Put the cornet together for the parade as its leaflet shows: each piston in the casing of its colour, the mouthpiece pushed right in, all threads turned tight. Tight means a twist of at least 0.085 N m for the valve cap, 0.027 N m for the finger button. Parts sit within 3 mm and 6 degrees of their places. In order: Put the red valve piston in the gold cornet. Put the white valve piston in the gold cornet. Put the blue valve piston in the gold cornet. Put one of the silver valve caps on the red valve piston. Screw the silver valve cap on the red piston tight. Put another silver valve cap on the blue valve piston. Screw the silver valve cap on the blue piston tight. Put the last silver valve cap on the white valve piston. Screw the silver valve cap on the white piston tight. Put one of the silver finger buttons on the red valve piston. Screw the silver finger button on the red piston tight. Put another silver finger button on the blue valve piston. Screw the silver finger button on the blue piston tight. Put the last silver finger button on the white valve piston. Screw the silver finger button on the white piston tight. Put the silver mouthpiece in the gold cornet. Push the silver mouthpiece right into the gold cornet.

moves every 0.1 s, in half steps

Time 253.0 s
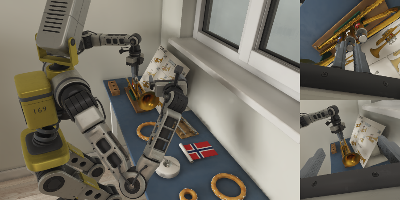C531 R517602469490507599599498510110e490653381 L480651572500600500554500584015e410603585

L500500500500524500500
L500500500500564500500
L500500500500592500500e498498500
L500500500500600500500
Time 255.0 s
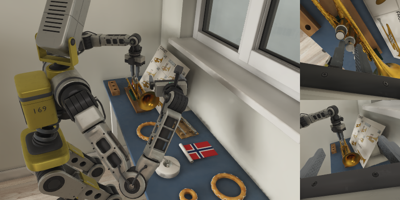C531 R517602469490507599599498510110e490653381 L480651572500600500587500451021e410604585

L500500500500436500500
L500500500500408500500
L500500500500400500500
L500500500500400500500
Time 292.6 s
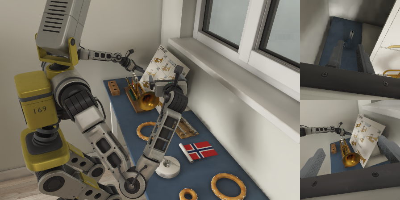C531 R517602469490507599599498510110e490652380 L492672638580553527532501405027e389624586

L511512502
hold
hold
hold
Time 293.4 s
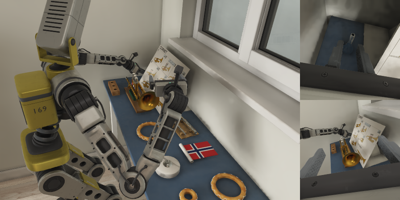C531 R517602469490507599599498510110e490652380 L499678640580553527532500405027e398629584

L522518508
L519516505500502500500
L515512505
L513510504
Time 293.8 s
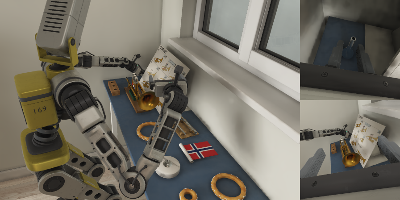C531 R517602469490507599599498510110e490652380 L503681642581553526531501405027e405632581

L509508503
hold
hold
hold
L500500500500500500472
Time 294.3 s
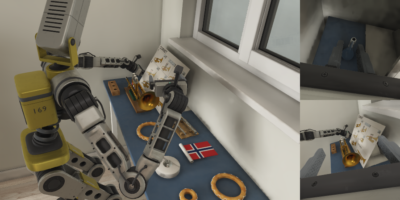C531 R517602469490507599599498510110e490652380 L503682642581553526531501405027e408633581

hold
hold
hold
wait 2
L489480498
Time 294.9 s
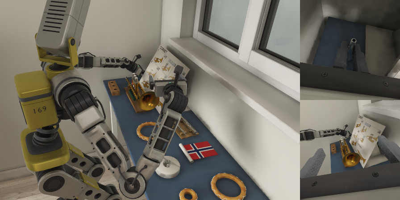C531 R517602469490507599599498510110e490652380 L503682642581553526531501405012e408633581

L476460492502500502500
L453446486505502503500
L437450475507504507500
L432458471512508510500
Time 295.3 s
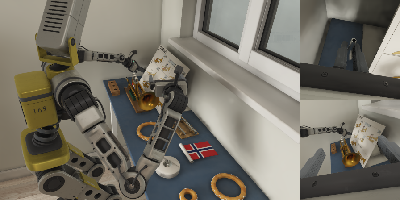C531 R517602469490507599599498510110e490653380 L494673639579554528530505405012e392623586

L438470472517512517500
L451482478527518526500
L462488482535522535500
L469492483539524538500
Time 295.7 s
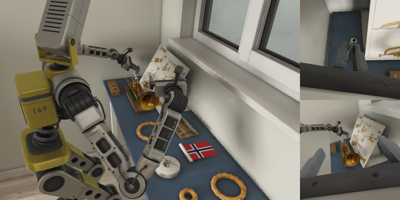C531 R517602469490507599599498510110e490653380 L483668633572563529515528405012e380615587

L469494485541524537500
L467496486539524538500
L467498486539524538500
L469498485539524538500
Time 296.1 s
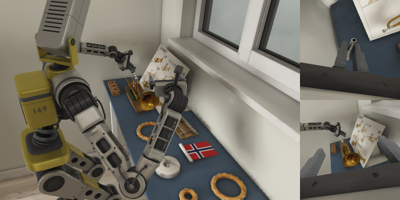C531 R517602469490507599599498510110e490653380 L475667630559571538486556418012e376612587

L469498485539522536500
L467502484539522536500
L462506480539524538500
L462508478539524538500
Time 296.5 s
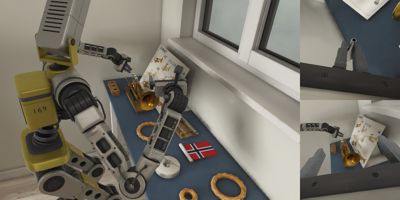C531 R517602469490507599599498510110e490652380 L468668626546573551455569443012e373611587

L466510480539522536500
L473510483534520533500
L481510483529516527500
L488512480522512521500
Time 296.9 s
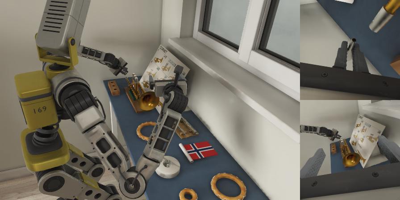C531 R517602469490507599599498510110e490652380 L462670622537568563432566469012e372612586

L496514478517510515500
L500510486510506508500
hold
L500500498
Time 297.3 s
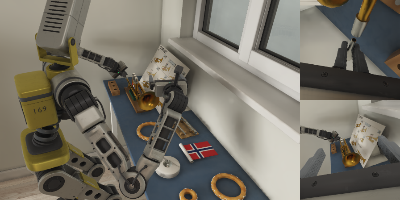C531 R517602469490507599599498510110e490652380 L461672619536565567426563478012e373613586

hold
hold
L503500495496500501500
L506500489494500499500
L506500487
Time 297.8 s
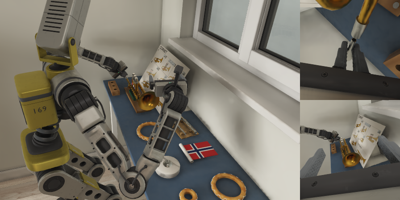C531 R517602469490507599599498510110e490652380 L462672618536567565426563476012e373613586

L504500487
hold
L502500498
hold
hold
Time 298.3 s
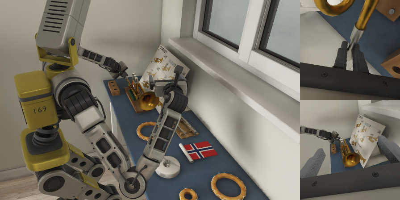C531 R517602469490507599599498510110e490652380 L462672616536567565426563476012e374613587

hold
L500500498
hold
L501500496
L501500494
L501500494
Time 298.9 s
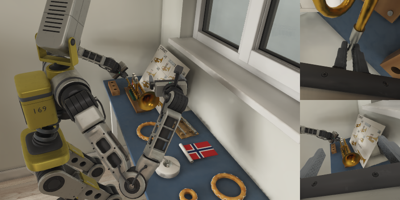C531 R517602469490507599599498510110e490652380 L462672615536567565426563476012e374613587

L501500496
L503500493
L503498491
L502498489
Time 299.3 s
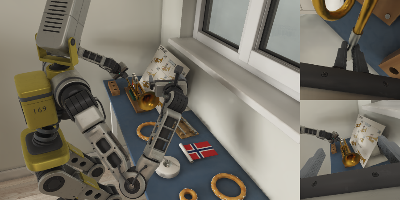C531 R517602469490507599599498510110e490652380 L463672614536567565426563476012e375613587

L504500489
L504500489
L503500491
hold
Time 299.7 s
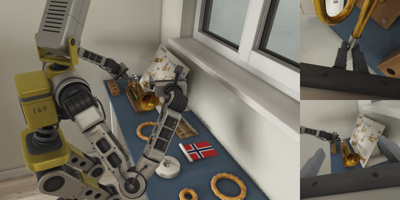C531 R517602469490507599599498510110e490652380 L464672612536567565426563476012e376614587

L502500498
hold
hold
L500500500500500500530
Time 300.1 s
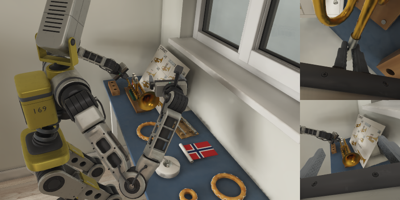C531 R517602469490507599599498510110e490652380 L464672611536567565426563476012e376614587

hold
hold
hold
hold
hold
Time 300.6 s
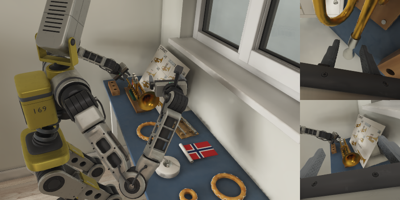C531 R517602469490507599599498510110e490652380 L464672611536567565426563476042e376614587

L496500513
L492500526
L489500530
L491500528
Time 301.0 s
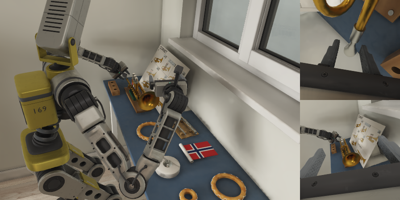C531 R517602469490507599599498510110e490652380 L462672616536567565426563476042e374613587

L495500517
hold
hold
hold
L498500500500500500460
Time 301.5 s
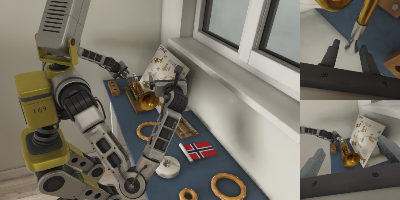C531 R517602469490507599599498510110e490652380 L462672618536567565426563476042e373613586

L500500500500500500460
L500500500500500500460
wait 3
L501500494
L502500489e504496501
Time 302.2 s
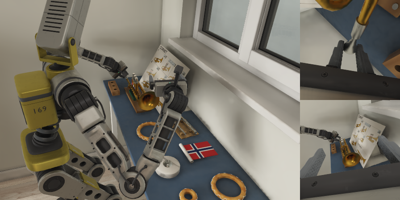C531 R517602469490507599599498510110e490652380 L462672618536567565426563476025e373613586

L506500487e509492503
L507500484e504498501
L507500483e504500501
L505502485
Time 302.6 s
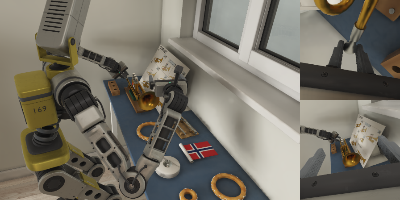C531 R517602469490507599599498510110e490652380 L462672616535566566426563476025e375612587

L506502487
L506502487
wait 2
L505502493
L504502497
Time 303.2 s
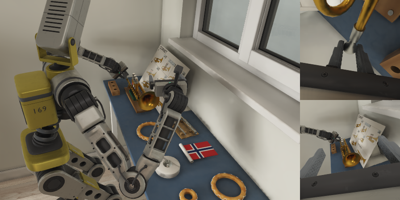C531 R517602469490507599599498510110e490653380 L462672615535566566426563476025e375612587

hold
hold
hold
L500500500500500500500
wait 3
L500500500500500500517
hold
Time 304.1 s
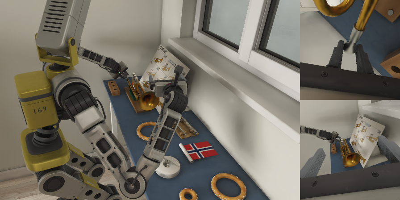C531 R517602469490507599599498510110e490653380 L462671615535566566426563476031e375612587

hold
hold
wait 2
L496488487498502498500
L489472473
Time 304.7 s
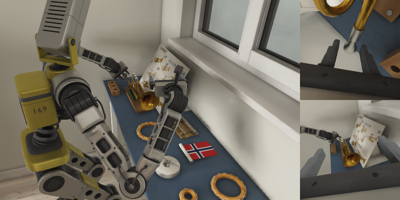C531 R517602469490507599599498510110e490653380 L462671614536567565426563476042e374612587

L484450466
L482434465
L485426470
L488424480
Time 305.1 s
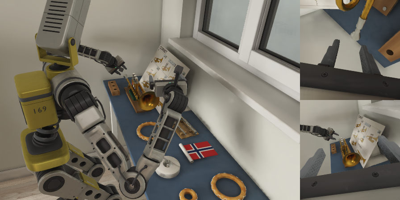C531 R517602469490507599599498510110e490653380 L458657607536567565426563476042e368609585

L494436489
L497454494
L498476498
hold
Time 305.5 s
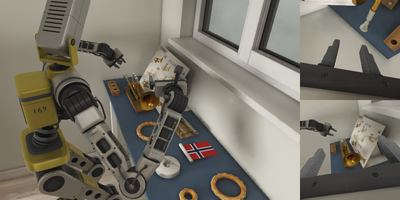C531 R517602469490507599599498510110e490653380 L457647605536567565426563476042e367607585

L500500500
hold
hold
hold
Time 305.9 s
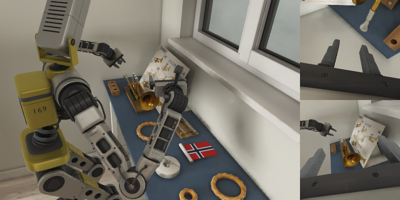C531 R517602469490507599599498510110e490653380 L457647605536567565426563476042e367607585

hold
hold
hold
hold
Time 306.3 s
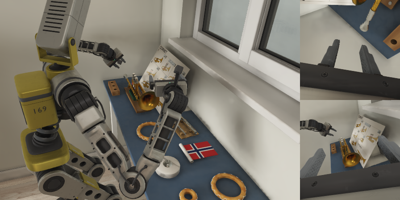C531 R517602469490507599599498510110e490653380 L457647605536567565426563476042e367607585

done
